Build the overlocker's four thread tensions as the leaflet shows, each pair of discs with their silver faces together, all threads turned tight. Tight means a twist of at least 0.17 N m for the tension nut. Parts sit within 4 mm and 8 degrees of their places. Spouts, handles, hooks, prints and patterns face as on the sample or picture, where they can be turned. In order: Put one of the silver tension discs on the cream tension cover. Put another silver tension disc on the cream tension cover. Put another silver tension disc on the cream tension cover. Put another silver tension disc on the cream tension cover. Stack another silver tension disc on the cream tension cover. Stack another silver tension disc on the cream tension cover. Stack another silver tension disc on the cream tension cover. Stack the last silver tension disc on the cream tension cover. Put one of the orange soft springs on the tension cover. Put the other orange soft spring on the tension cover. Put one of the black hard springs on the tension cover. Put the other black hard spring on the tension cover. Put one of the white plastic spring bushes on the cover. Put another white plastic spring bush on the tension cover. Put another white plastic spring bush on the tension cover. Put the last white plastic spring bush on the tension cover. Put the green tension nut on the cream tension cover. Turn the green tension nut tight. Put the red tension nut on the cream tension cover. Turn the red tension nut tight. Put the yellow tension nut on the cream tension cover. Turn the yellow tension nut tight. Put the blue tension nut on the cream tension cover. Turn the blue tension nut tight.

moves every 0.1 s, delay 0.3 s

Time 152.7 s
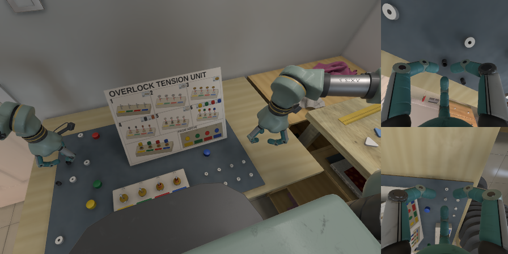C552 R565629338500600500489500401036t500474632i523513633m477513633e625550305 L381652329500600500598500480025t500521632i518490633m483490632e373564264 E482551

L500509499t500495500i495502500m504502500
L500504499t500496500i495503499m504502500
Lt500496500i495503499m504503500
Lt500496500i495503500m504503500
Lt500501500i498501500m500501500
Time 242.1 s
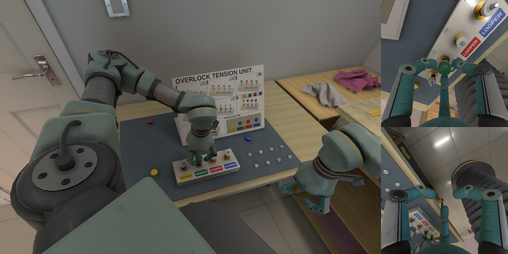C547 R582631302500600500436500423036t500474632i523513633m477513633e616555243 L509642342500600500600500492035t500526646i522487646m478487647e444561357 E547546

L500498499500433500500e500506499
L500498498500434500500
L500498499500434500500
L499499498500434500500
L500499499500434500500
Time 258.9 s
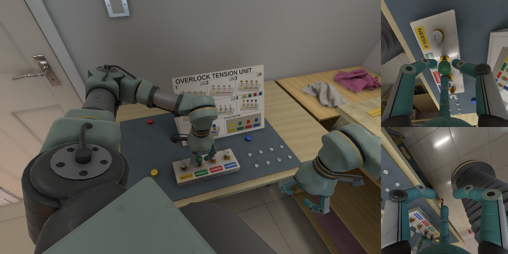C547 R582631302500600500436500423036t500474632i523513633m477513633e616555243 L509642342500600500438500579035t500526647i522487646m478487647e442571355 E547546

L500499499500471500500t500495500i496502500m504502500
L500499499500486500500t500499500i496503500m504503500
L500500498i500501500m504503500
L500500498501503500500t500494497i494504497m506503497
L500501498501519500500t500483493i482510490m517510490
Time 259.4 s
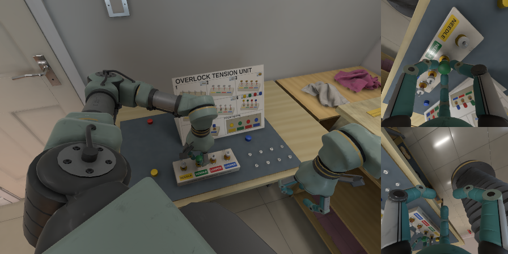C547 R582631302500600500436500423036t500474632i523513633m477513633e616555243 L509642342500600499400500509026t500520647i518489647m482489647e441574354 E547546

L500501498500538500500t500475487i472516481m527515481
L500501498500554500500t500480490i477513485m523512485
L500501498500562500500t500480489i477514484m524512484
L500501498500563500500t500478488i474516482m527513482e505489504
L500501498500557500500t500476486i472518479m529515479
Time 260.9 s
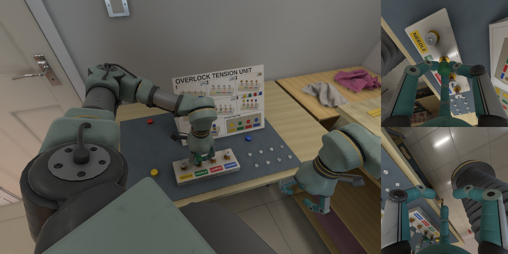C547 R582631302500600500436500423036t500474632i523513633m477513633e617555243 L510643342500600500467500594019t500517646i515490645m484492645e442569356 E547546

L499501498500568501500
L499501498500568500500e506489503
L499501498500567500500t500477487i473520479m531512480
L499501498500560500500
L499501498500549500500i475522479m532510479
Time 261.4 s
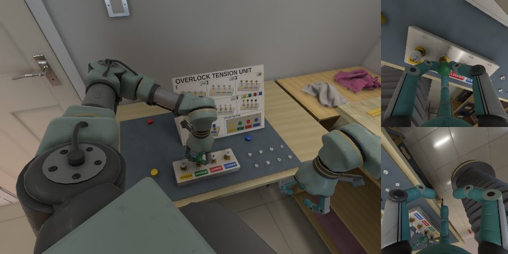C547 R582631302500600500436500423036t500474632i523513633m477513633e616555243 L510643342500600500545500589019t500517646i515489645m484493645e443566356 E547546

L499501498500531500500
L499501498500516500500i477524480m534508479
hold
Li478525480m535505479
L499500498500501501500
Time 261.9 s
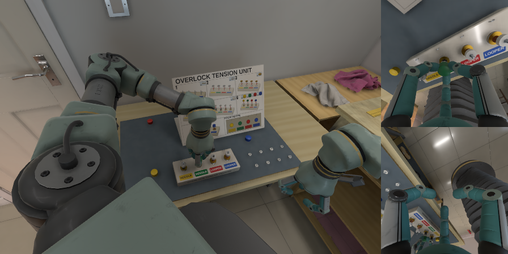C547 R582631302500600500436500423036t500474632i523513633m477513633e616555243 L510643342501600500596499527019t500517645i513488645m482495645e444562357 E547546

Li478526480m535505479
hold
L499501498500504500500t499477487i478527479m536504478
L499501498500517500500
L499501498500530500500
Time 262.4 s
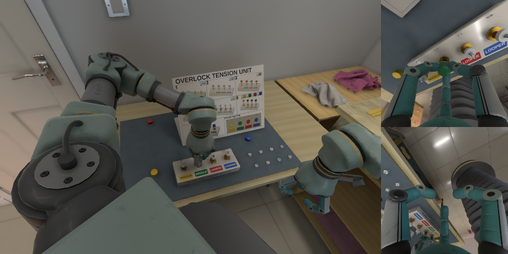C547 R582631302500600500436500423036t500474632i523513633m477513633e616555243 L510643342500600500597500525019t500517645i513488645m482495645e444562357 E547546

L499501499500528501500
L499500499t499482491i480519485m529506484
L499498499501501500500t500494497i494507496m510502496
L499496498501493500500t500501500i501500500m500499500
L499496498500492500500t500502500i503500500m500498500
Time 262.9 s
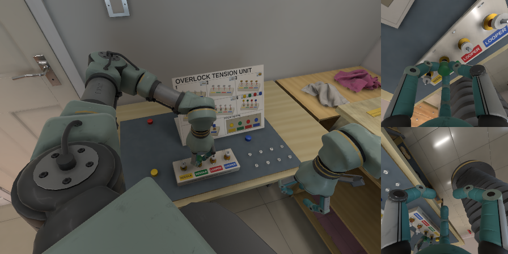C547 R582631302500600500436500423036t500474632i523513633m477513633e616555243 L510643342500600500600500498019t500517645i513488645m482494645e444561357 E547546

Lt500503500i503500500m499498500
Lt500503500i504499500m498497500
Lt500506500i507499500m496494500
Lt500506500m497494500
Li504500501
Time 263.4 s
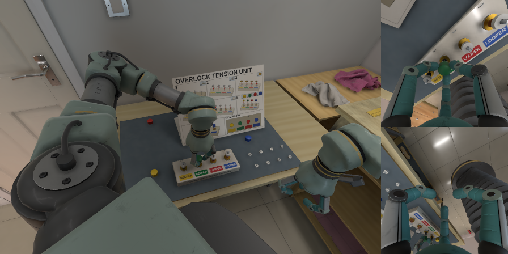C547 R582631302500600500436500423036t500474632i523513633m477513633e616555243 L509642342500600500600500505026t500521646i516487646m480493646e444562357 E547546

L500495499i502500501m499498501
L500489499
L495480504501495500500
L488473512501488500500
L476475525500476500500
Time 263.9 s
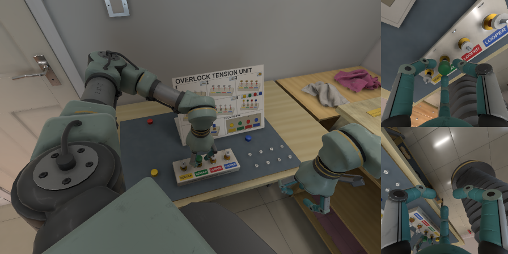C547 R582631302500600500436500423036t500474632i523513633m477513633e616555243 L509642342500600500600500505037t500527646i523486646m477487646e444561357 E547546

L466483537500463500500
L458492545500453500500
L456497547500449500500
L456499548500449500500
L457498548500449501500
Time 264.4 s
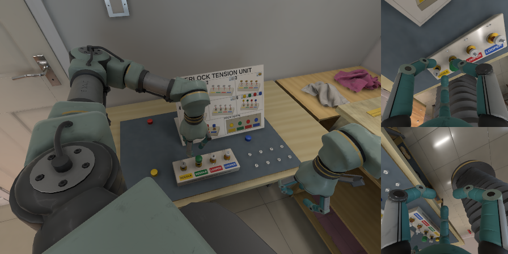C547 R582631302500600500436500423036t500474632i523513633m477513633e616555243 L502633350500600500596500529038t500527646i523486647m476487647e434557354 E547546

L456498548500449501500
L456498548501449501500
L456499548501455500500
L456499548501465500500
L456498548501478500500
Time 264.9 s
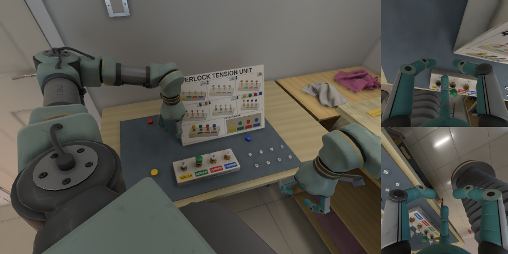C547 R582631302500600500436500423036t500474632i523513633m477513633e617555243 L481633374500600499539501592038t500527646i523486647m476487647e418556346 E547546

L456498547
L457504546
L460514544e516505511
L467527536e522507514
L477538525
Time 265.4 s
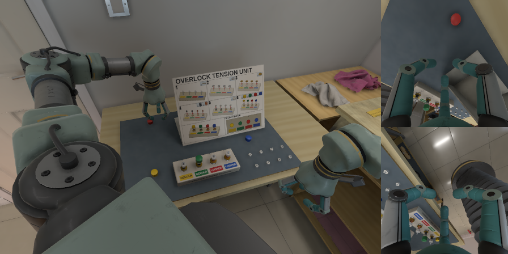C547 R582631302500600500436500423036t500474632i523513633m477513633e617555243 L464633394500600500499500600038t500527646i523486647m476487647e416555344 E547546

L486538513
L493530505
L498517500
hold
hold
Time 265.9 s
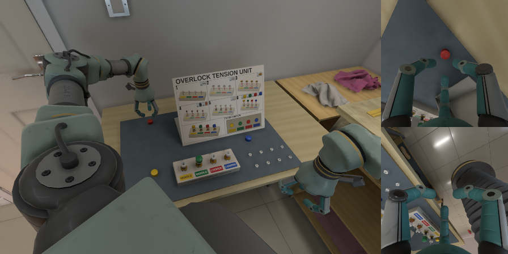C547 R582631302500600500436500423036t500474632i523513633m477513633e617555243 L450646409500600500499500600038t500527646i523486647m476487647e423559349 E547546

hold
hold
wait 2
L499503499500499500500
L499508500
L499515500
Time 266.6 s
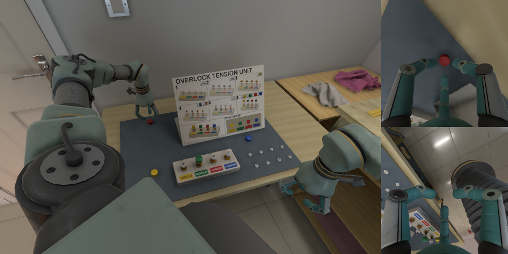C547 R582631302500600500436500423036t500474632i523513633m477513633e617555243 L450650409500600500499500600038t500527646i523486647m476487647e425561349 E547546

L499518499t500497501i497502500m504502500
L500516499t500496501i496503500m505502500
L500511498t500496500i496503500m505502500
Lt500494500i496503500m505503500
Lt500494500i496503500m505503500
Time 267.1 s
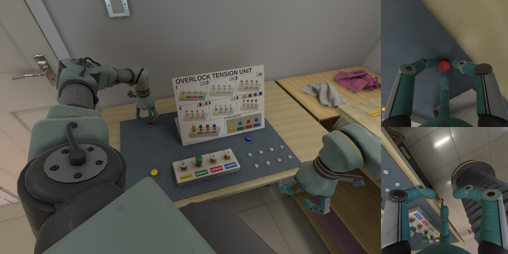C547 R582631302500600500436500423036t500474632i523513633m477513633e617555243 L449657409500600500498500600033t500525647i521487647m479488647e428564350 E547546

Lt500495500i496503500m505503500
Lt500498499i497501499m503502499
Lt500494497i492504496m508505496
Lt500490495i487507493m513507492
Lt500489495i486508493m515508492
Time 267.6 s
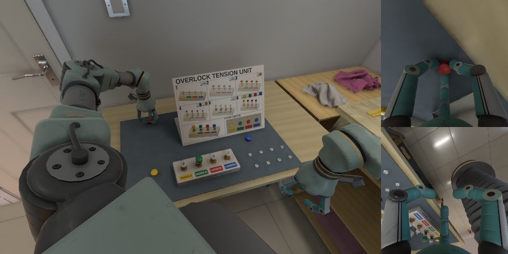C547 R582631302500600500436500423036t500474632i523513633m477513633e617555243 L449659409500600500498500600024t500520647i518490647m483490648e429565351 E547546

hold
Li487507493m513507493
hold
hold
L500494499
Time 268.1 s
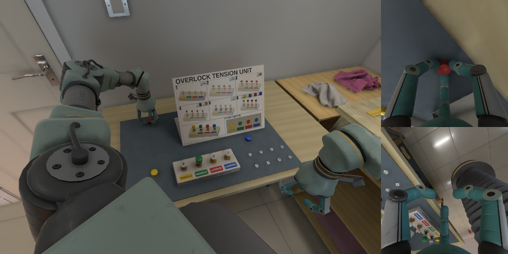C547 R582631302500600500436500423036t500474632i523513633m477513633e617555243 L449659409500600500498500600021t500519646i517491646m484491646e429565351 E547546

L500489499
L501478498500497500500
L502466496500493500500
L505452492500486500500
L511444486500480500500
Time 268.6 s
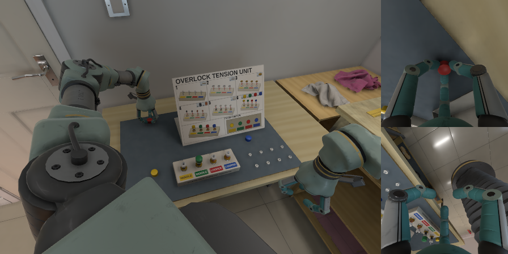C547 R582631302500600500436500423036t500474632i523513633m477513633e617555243 L449657410500600500498500600021t500519646i517491646m484491646e428564351 E547546

L521448474500475500500
L531460464500474500500
L539476456500474500500
L544489453499474500500
L548496452499474500500
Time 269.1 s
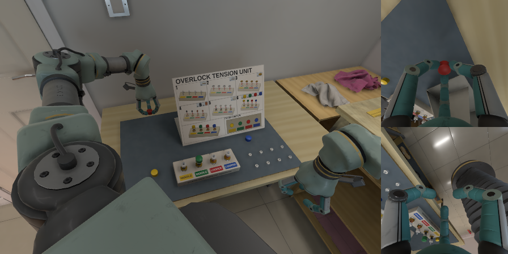C547 R582631302500600500436500423036t500474632i523513633m477513633e617555243 L456636402500600500468500595021t500519646i517491646m484491646e418556346 E547546

L550499452499473500500
L551499454500473500500
L552498456500473500500
L553498457500474500500e529503517
L554498458499474499500
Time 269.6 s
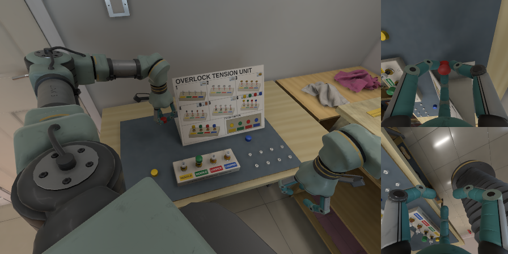C547 R582631302500600500436500423036t500474632i523513633m477513633e617555243 L477633382500600500434499575021t500519646i517491646m484491646e419556346 E547546

L554498458499474499500
L554499458500474500500
L554499458500474500500
L554499459500474500500
L551502461500475499500m512508493
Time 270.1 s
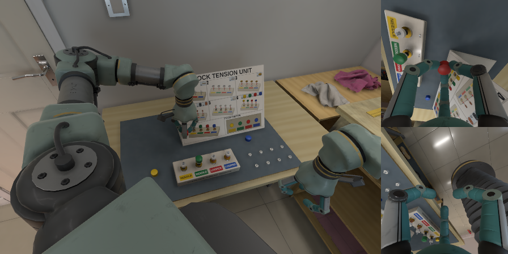C547 R582631302500600500436500423036t500474632i523513633m477513633e617555243 L498633366500600500412500547021t500519646i517491646m484491646e429557352 E547546

L545505464500477499500
L532509473500483500500e537511506
L519510484500489500500e524508503
L508507493e512505501
hold
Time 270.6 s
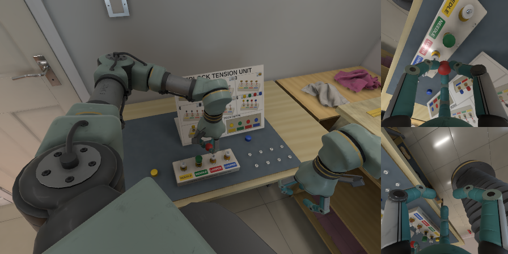C547 R582631302500600500436500423036t500474632i523513633m477513633e616555243 L522635348500600500400500510021t500519646i516491646m484492646e453564359 E547546

hold
hold
hold
hold
hold
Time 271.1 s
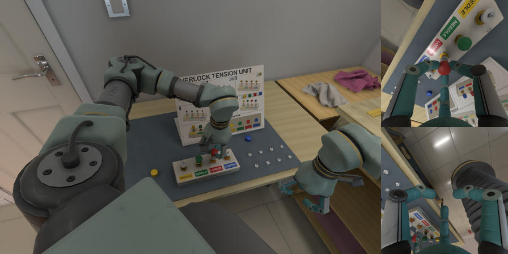C547 R582631302500600500436500423036t500474632i523513633m477513633e616555243 L524637346500600500400500505021t500519646i516491646m484492646e456566359 E547546

hold
L500500498
L500501498t500489495i488508494m513506494
L500502498
L500503498
L500504498
L500504499
L500504499
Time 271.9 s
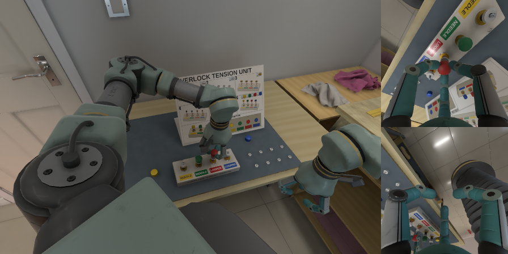C547 R582631302500600500436500423036t500474632i523513633m477513633e616555243 L524638346500600500400500505021t500519646i517491646m484491646e456566359 E547546

L500504499
L500504498
L500504498
hold
hold
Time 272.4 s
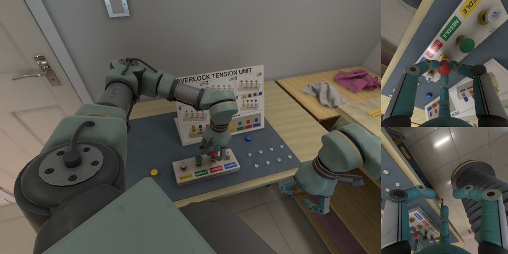C547 R582631302500600500436500423036t500474632i523513633m477513633e616555243 L524641346500600500400500505021t500519646i517491646m484491646e457568359 E547546

hold
L500499498500513500500
L500499498500529500500
L500499498500547500500
L500499498500558500500
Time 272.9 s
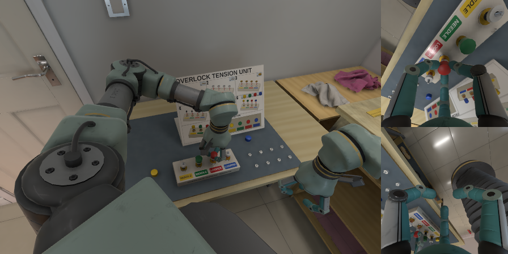C547 R582631302500600500436500423036t500474632i523513633m477513633e616555243 L524642346500600500400500506021t500519646i517491646m484491646e457568359 E547546

L500499498499565500500e505486503
L500499498499567500500
L500499498500568500500
L500499498500568500500
L500499499500568500500
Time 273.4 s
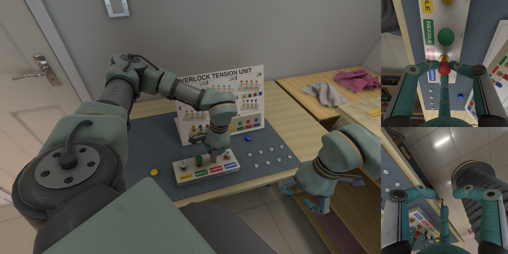C547 R582631302500600500436500424036t500474632i523513633m477513633e616555243 L524642346500600500441500581021t500519646i517491646m484491646e458563360 E547546

L499499499500568500500
L499499499500567500500e508487501
L499499499500567500500
L500499499500568500500
L500499499500568500500
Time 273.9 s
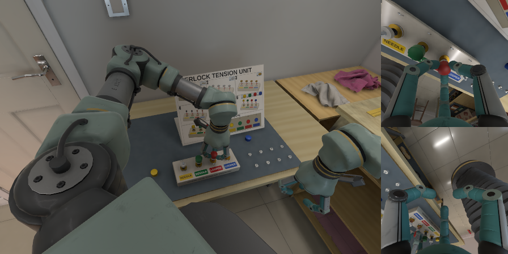C547 R582631302500600500436500423036t500474632i523513633m477513633e616555243 L524642346500600500539500592021t500518646i517491646m484491646e460558360 E547546

L500498499501568500500e508486502
L500499499501568500500
L500499499500568500500
L500498500500568500500i487508493m512508494
L500498500500568500500
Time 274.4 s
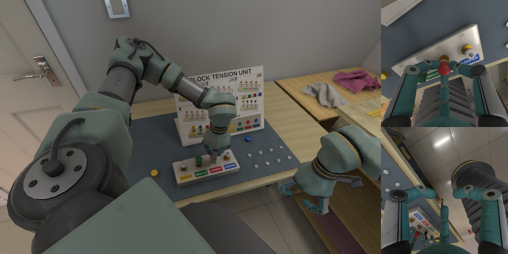C547 R582632302500600500436500423036t500474632i523513633m477513633e616555243 L524643346500600500597500523021t500518646i517491646m484491646e462554361 E547546

L500499500500568500500e506495500
L500499499500567500500
L500499499500567499500e501501500
L500498499500568499500
L501498499500567499500e502502500
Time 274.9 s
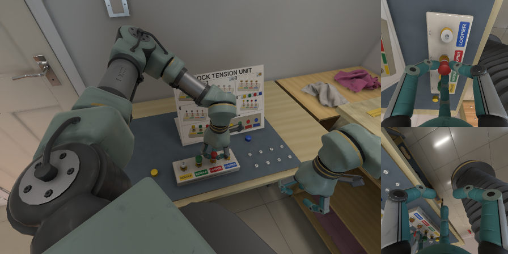C547 R582631302500600500436500423036t500474632i523513633m477513633e616555243 L524642346500600500569500428021t500518646i516490646m484492646e465548361 E547546

L501499499501559500500m513506494
L501499499501547500500t500492497i490506495m510504496e503504500
L501498499501530500500t500497499i497502499m504502499
L500497499t500501500i501500500m499500500
Lt500502500i502499500m498499500
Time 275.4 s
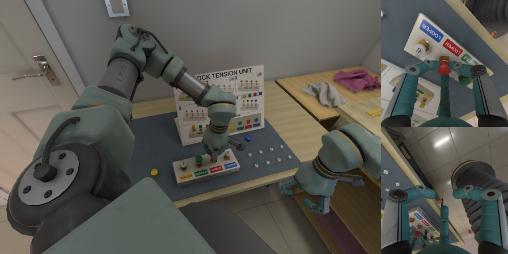C547 R582631302500600500436500423036t500474632i523513633m477513633e616555243 L524642346500600500473500404021t500518646i516490646m484492646e465547361 E547546

L500498498t500503500i503499500m498498500
L500498498t500504500i503498500m497498500
hold
Li502499500m497498500
L500498499500498500500
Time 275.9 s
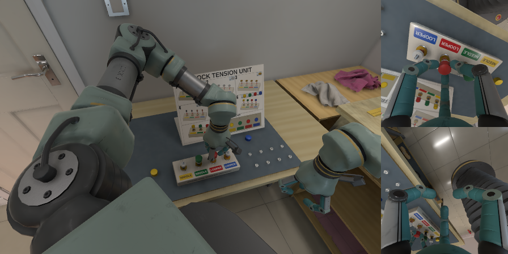C547 R582630302500600500436500423036t500474632i523513633m477513633e616555243 L524641346500600500461500408028t500523647i519489646m481490647e465547361 E547546

L500499499500486500500t500501500m499498500
L500499499500471500500
L499499498500454500500i501499500
L500498498500442500500
L499499498500435500500
L500499499500433500500
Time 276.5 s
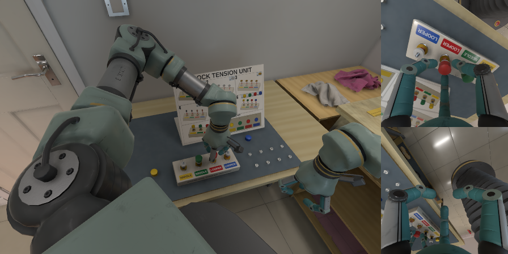C547 R582630302500600500436500423036t500474632i523513633m477513633e616555243 L524641346500600500475500403034t500525647i521488647m478488647e464548361 E547546

L500498499500433500500
L500498499500433500500
L500498498501432500500
L499499498501432500500
L500499498501432500500e498512499
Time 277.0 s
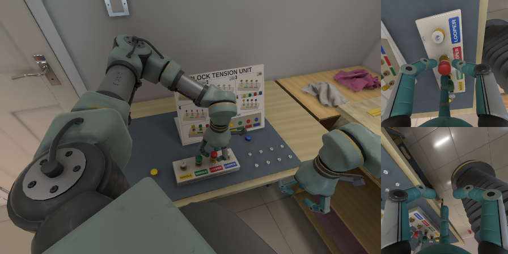C547 R582630302500600500436500423036t500474632i523513633m477513633e616555243 L524641346500600500572500430035t500525647i522487647m478487647e461555360 E547546

L500499499500432500500
L500498499500432500500
L499499499500432500500
L499498498500432500500
L500498498500433500500e500512498
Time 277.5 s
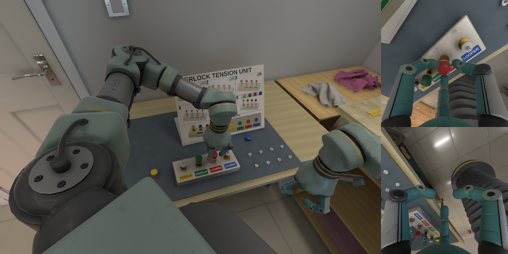C547 R582631302500600500436500423036t500474632i523513633m477513633e616555243 L524642346500600500596500527035t500525647i522487647m478487647e458561360 E547546

L500498498500433500500
L500499499500433500500
L500499499500432500500
L500499499500432500500
L500498499500432501500
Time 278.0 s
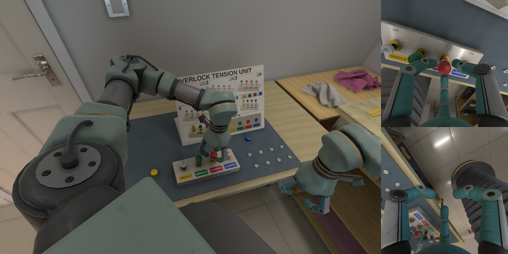C547 R582631302500600500436500423036t500474632i523513633m477513633e616555243 L524642346500600500526500596035t500525647i522487647m478487647e456567359 E547546

L500498499500432501500e501511498
L500498498500432500500
L500499498501434500500t500496500i497502500m504502500
L500499498501442500500t500495500i496503500m505503500
L500499499500453500500t500495500i496503500
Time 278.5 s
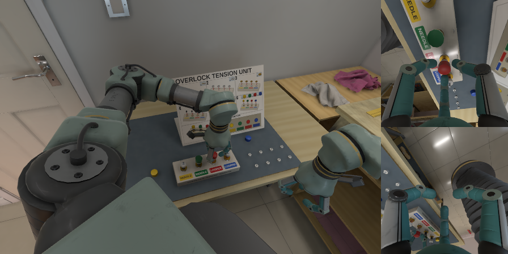C547 R582631302500600500436500423036t500474632i523513633m477513633e616555243 L524642346500600499430500571035t500525647i522487647m478487647e455573358 E547546

L500499499500470500500t500495500i496503500m505503500
Lt500499500i496502500m505503500
Lt500499499i499500499m502501499
L500500498500502500500t500489495i487507493m512508493
L500500498500514500500t500479490i477513485m523514484
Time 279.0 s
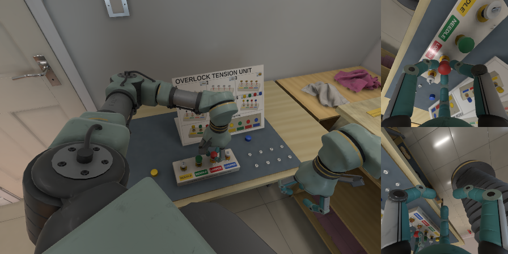C547 R582631302500600500436500423036t500474632i523513633m477513633e616555243 L524642346500600500400500508025t500520647i518490647m483490647e455577356 E547546

L500499498500529500500t500474485i470517478m530518477
L500498499500546500500t500475486i472516480
L500498499500558500500
L500497499500565500500t500477487
L500498498500567500500m529519478e506485504
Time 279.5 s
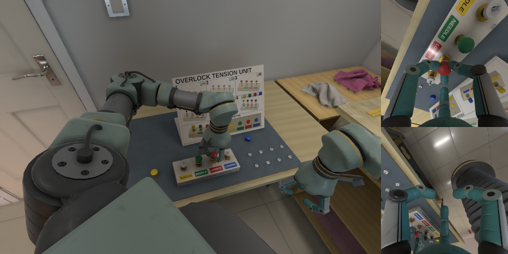C547 R582631302500600500436500423036t500474632i523513633m477513633e616555243 L524642346500600500402500519020t500518646i516491645m485491646e455576357 E547546

L500498498500568499500
L500497498500568500500
L500497498500568500500
L500497498500568500500
L500497498500568500500
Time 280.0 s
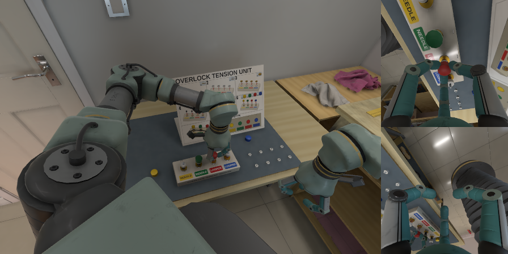C547 R582631302500600500436500423036t500474632i523513633m477513633e616555243 L524642346500600500468500595019t500518646i516492645m485490646e456569358 E547546

L500498498500567500500e507485503
L500498498500567500500i471514480
L500497498500568500500
L500497498500568500500
L500497498500568500500
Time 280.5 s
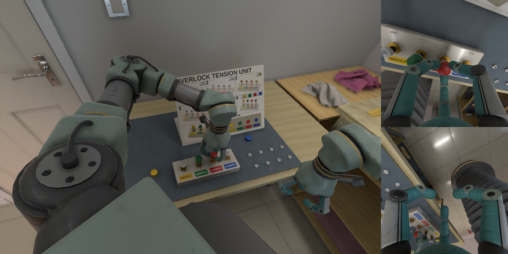C547 R582631302500600500436500423036t500474632i523513633m477513633e616555243 L524642346500600500557500582019t500518646i516492645m485490646e457565359 E547546

L500497498500568500500
L500497498500568500500
L500497498500568500500
L500497498501568500500m528520478e510486501
L500497499501567500500
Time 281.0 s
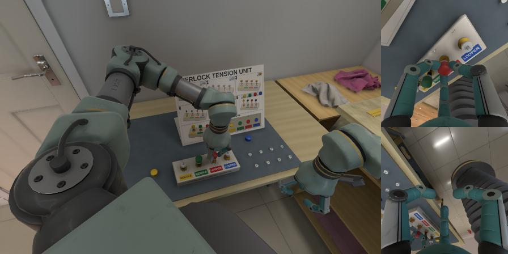C547 R582631302500600500436500423036t500474632i523513633m477513633e616555243 L524642346500600500598500482019t500518646i516492645m485490646e460558360 E547546

L500497499500567500500
L500498499500568500500
L499497498500567500500
L499497498500559500500
L499497499500547500500t500482491i478510487m523515485
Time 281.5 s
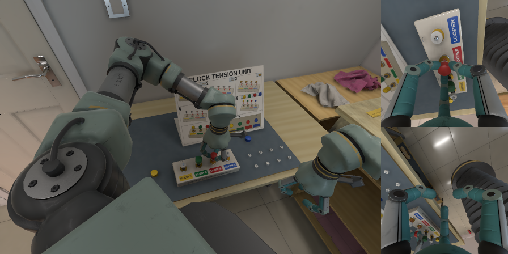C547 R582631302500600500436500423036t500474632i523513633m477513633e616555243 L524643346500600500545500410019t500518646i515492645m485491646e462554360 E547546

L500497499500529500500t500494497i492504496m508506496
Lt500501500i501500500m499500500
Lt500502500i502499500m498499500
Lt500503500i502499500m498499500
Lt500503499i503498499m497498499
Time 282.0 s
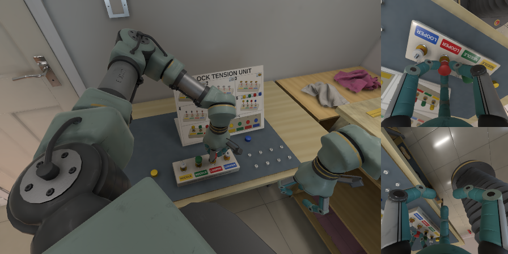C547 R582632302500600500436500423036t500474632i523513633m477513633e616555243 L524643346500600500463500407021t500519646i516491646m484491647e464550361 E547546

hold
L499498498t500501500i502499500m497498500
Lt500501501i502499501
Lt500502501i502499501
hold
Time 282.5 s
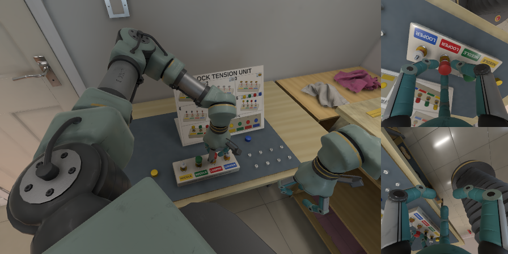C547 R582632302500600500436500423036t500474632i523513633m477513633e616555243 L524643346500600500462500408030t500523645i520489645m480488646e464549361 E547546

hold
L500498499500487500500i501499500e502499500
L500498499500472500500
L500498499501453500500m499500500
L500498498501442500500
L500499498500435500500
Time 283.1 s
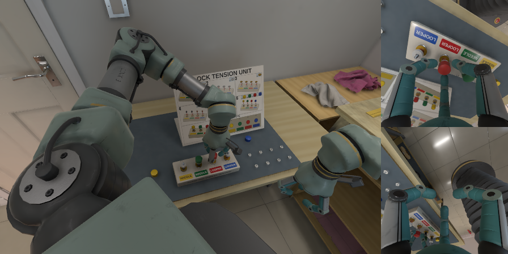C547 R582631302500600500436500423036t500474632i523513633m477513633e616555243 L524642346500600499475499403034t500525646i522488646m479487646e464549361 E547546

L500499498500433500500
L500499499500432500500
L500498499501432500500
L499498499500432500500
L500498499500432500500
